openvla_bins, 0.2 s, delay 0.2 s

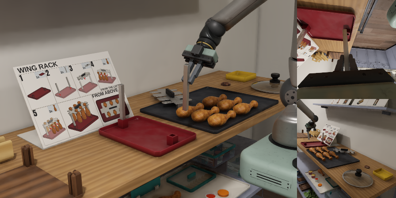R 133 -66 1252, -47 84 -28, 80 26 -54, 15. Camera 514, -3 -96 -29

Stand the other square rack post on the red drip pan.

116 144 119 118 135 130 0
